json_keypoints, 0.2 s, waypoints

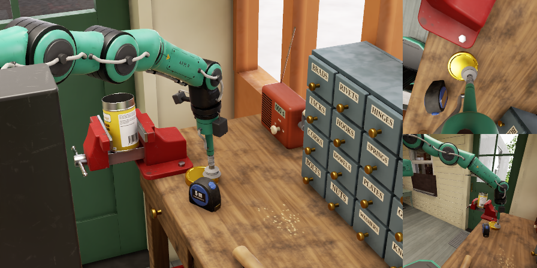R 400 -522 878, 5 -8 -100, 50 -86 10, 40. Camera -845 -48 1706, 83 -30 -47, -35 -94 -2
{"arm": {"points": [394.3, -512.0, 997.5, 385.2, -496.1, 875.1, 415.3, -547.7, 880.9]}}

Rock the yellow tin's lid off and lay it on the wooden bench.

{"arm": {"points": [393.4, -511.7, 1017.4, 385.2, -495.9, 895.0, 415.5, -547.4, 901.0]}}
